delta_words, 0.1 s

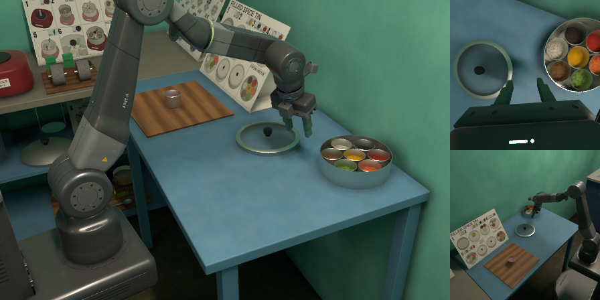R 174 643 1158, 21 95 23, 75 -1 -66, 50. Base. Camera 743, -2 52 86, 100 4 0

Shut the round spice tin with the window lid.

R left 37 down 2 away 39 tipaway 5 cw 2 tipright 4 close 2 B500500500
